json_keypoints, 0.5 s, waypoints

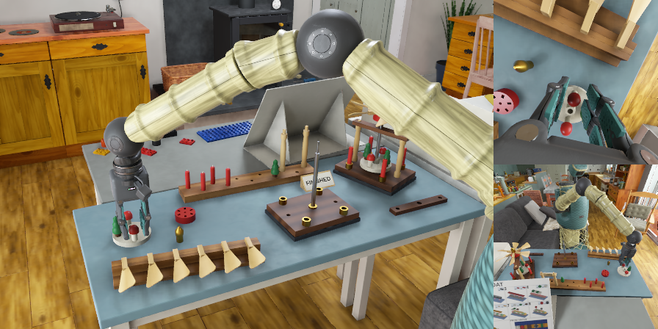R 916 -19 59, 0 0 -100, 50 86 0, 33. Base. Camera 126 570 705, 55 -71 -45, -79 -62 1
{"arm": {"points": [915.3, -19.5, 179.3, 902.3, -42.4, 59.3, 929.2, 3.6, 59.4]}, "base": [0.0, 0.0, 0.000]}

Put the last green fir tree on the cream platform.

{"arm": {"points": [909.0, -57.1, 230.1, 889.8, -76.0, 110.2, 928.1, -38.9, 110.1]}}
